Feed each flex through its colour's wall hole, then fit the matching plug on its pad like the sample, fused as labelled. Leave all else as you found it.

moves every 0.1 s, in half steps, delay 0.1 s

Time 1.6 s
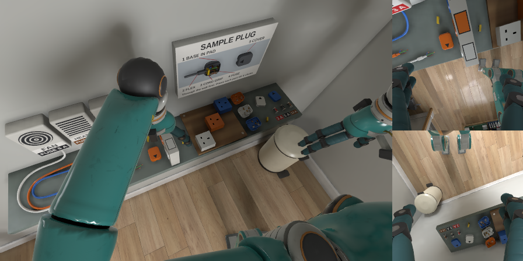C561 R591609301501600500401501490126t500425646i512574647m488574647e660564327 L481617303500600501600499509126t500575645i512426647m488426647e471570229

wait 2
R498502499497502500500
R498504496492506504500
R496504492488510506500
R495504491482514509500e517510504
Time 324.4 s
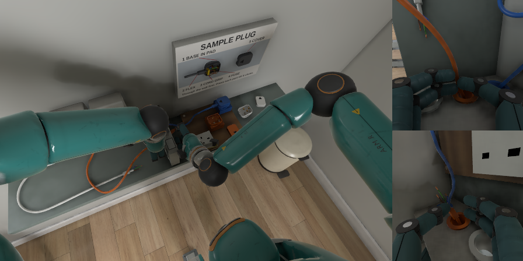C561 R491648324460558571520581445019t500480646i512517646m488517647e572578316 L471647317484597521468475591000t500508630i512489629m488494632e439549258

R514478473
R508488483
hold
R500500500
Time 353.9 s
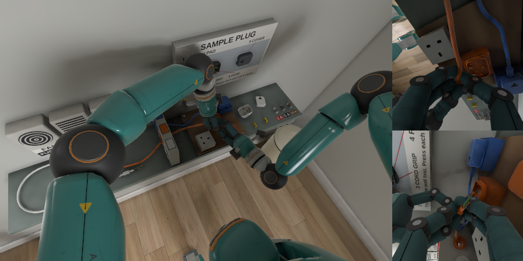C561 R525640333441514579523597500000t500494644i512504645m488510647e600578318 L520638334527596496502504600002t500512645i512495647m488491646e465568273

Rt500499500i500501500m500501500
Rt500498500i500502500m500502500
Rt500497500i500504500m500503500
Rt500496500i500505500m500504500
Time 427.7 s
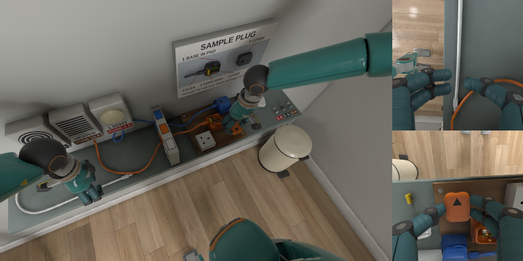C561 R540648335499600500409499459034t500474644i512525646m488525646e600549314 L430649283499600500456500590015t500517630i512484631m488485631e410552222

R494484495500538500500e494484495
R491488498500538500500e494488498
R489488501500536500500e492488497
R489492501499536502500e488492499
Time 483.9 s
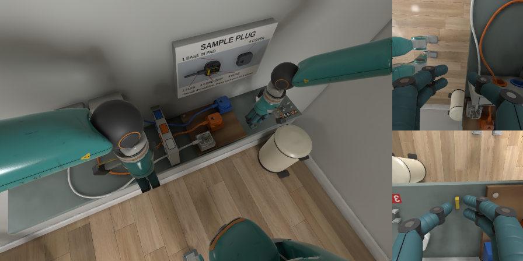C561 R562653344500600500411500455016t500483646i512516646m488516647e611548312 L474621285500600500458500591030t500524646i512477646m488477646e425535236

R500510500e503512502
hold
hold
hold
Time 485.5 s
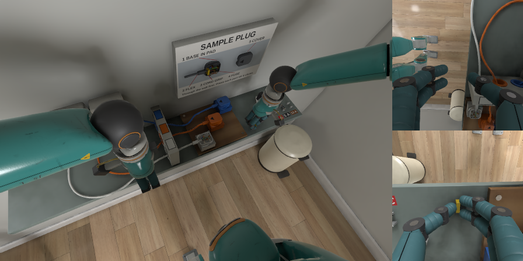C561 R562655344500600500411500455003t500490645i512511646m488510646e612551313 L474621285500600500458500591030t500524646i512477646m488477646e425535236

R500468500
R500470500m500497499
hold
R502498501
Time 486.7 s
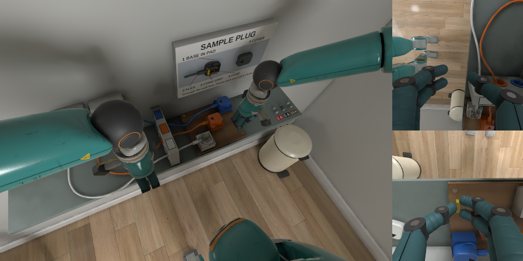C561 R544645336500600500411500454002t500490645i512511646m488509646e603545313 L474621285500600500458500591030t500524646i512477646m488477646e425535236

R411480461500496503500
R413482462
R413480462499498502500e429488493
R417482463499498502500e431490491
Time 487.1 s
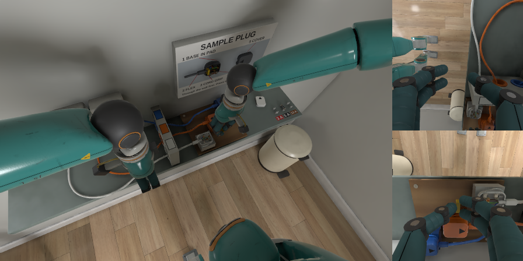C561 R526641328499600500412499452002t500490645i512511646m488509646e590543312 L474621285500600500458500591030t500524646i512477646m488477646e425535236

R425486466
R440494473500498503500
R460508483
R479522491
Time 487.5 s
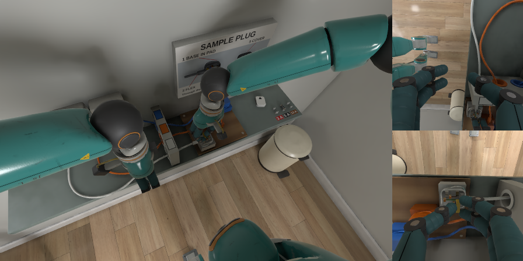C561 R511639321498600500413498451002t500490645i512511646m488509646e577542311 L474621285500600500458500591030t500524646i512477646m488477646e425535236

R492518497
hold
hold
hold
R504504501501500498500
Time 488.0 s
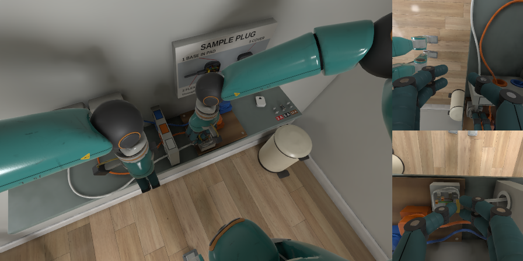C561 R509642320497600500413498451002t500490645i512511646m488509646e574544311 L474621285500600500458500591030t500524646i512477646m488477646e425535236

R506508502
R504510501500502497500
R503510500
R500510500t500504498m500498500
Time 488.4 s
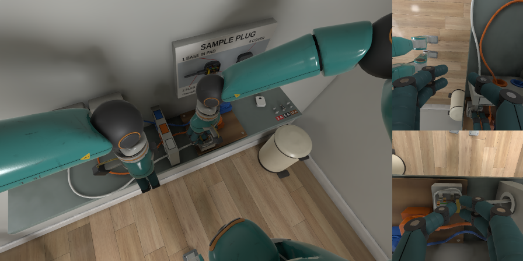C561 R510643320499600500413499451002t500490645i512511646m488509646e573544311 L474621285500600500458500591030t500524646i512477646m488477646e425535236

R500508500
hold
hold
hold
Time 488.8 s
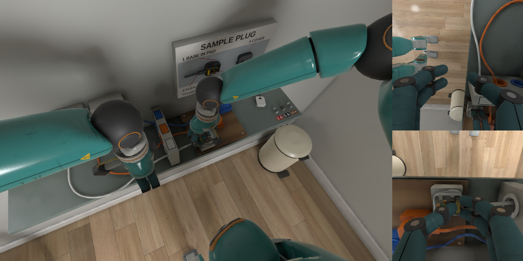C561 R510645320499600500413499452002t500491645i512511646m488510647e573545311 L474621285500600500458500591030t500524646i512477646m488477646e425535236

hold
R499500502
hold
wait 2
Rt500503499
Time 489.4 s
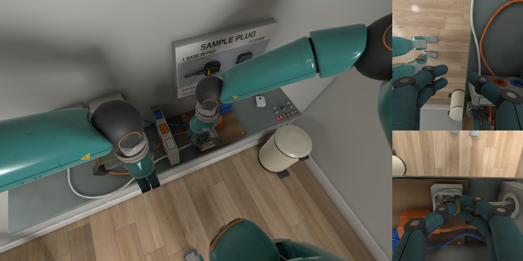C561 R510645321499600500413499452002t500491645i512511646m488510647e573545311 L474621285500600500458500591030t500524646i512477646m488477646e425535236

R499500502
Ri500498500
Rm500498499
Rt500502499i500499500m500499499
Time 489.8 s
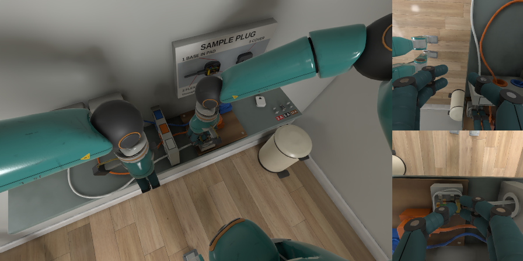C561 R510645321499600500413499451003t500491645i512511647m488510647e573546311 L474621285500600500458500591030t500524646i512477646m488477646e425535236

hold
Rt500501500m500499500
hold
hold
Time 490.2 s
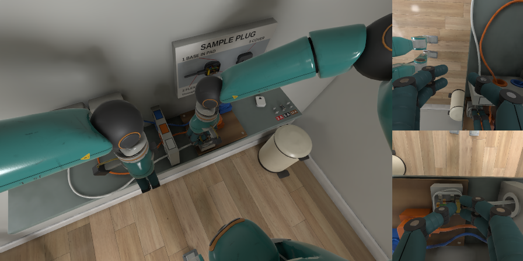C561 R510645321499600500413499451003t500490645i512511647m488510647e573546311 L474621285500600500458500591030t500524646i512477646m488477646e425535236

Rt500501500i500499500m500499500
Rt500500499i500501500m500501499
Rt500498499i500503500m500502499
Rt500496500i500504500m500504500
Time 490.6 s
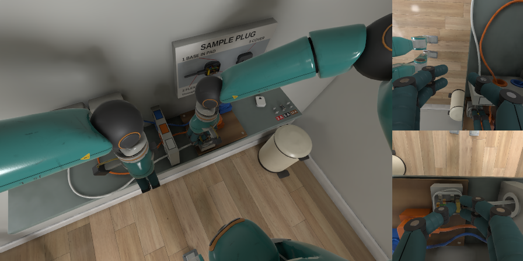C561 R510645321499600500413499451004t500490645i512512647m488511647e573546311 L474621285500600500458500591030t500524646i512477646m488477646e425535236

Rt500496500i500504500m500504500
Ri500502500
Rt500498500
Rt500498500
hold
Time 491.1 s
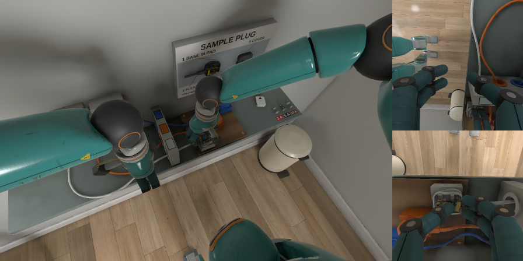C561 R510645321499600500413499451013t500485645i512515647m488515646e573546311 L474621285500600500458500591030t500524646i512477646m488477646e425535236

R500498500t500495500i500504499m500504500
R498492499501500498500t500494500i500505499m500505500
R497486498504500495500i500504500m500505500
R491490495506502489500
R487498494509506482500
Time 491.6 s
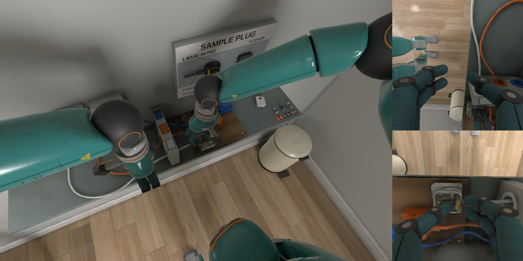C561 R510643321501600501413501451022t500480645i512519646m488519646e572544310 L474621285500600500458500591030t500524646i512477646m488477646e425535236

R483502492510506477500
R482502491511506476500
R483504492511506476500
R485502493512504479500
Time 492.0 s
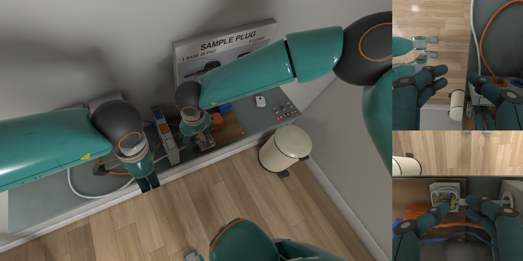C561 R507643319516598508412518456024t500479645i512520647m488520646e559544306 L474621285500600500458500591030t500524646i512477646m488477646e425535236

R491500495507502488500
R497500498
hold
L500500500
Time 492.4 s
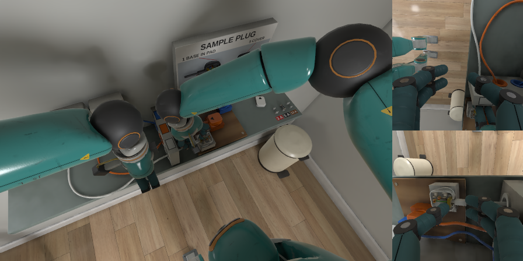C561 R505643318526596513414529459024t500479645i512520647m488520646e551546302 L474621285500600500458500591030t500524646i512477646m488477646e425535236

hold
hold
R500510500500502500500
R500520500
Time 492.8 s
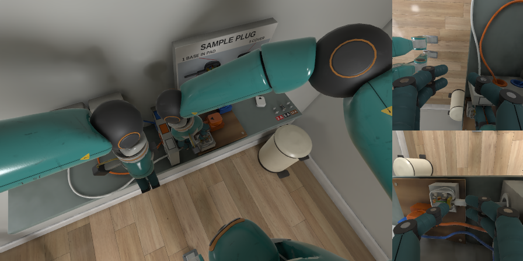C561 R505643318526596513414529459024t500479645i512520647m488520646e552546302 L474621285500600500458500591030t500524646i512477646m488477646e425535236

R500524500
R500522500
R500528500
R500534500t500501501
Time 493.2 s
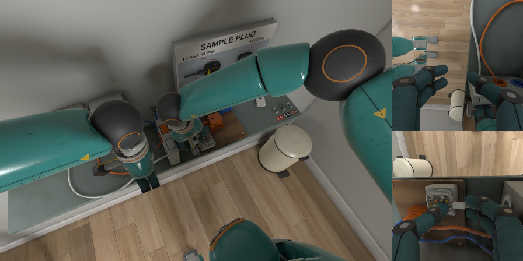C561 R505646318526595514413530460025t500477645i512520647m488520646e550548302 L474621285500600500458500591030t500524646i512477646m488477646e425535236

R503534500t500502502
Rt500503502
Rt500504502
hold
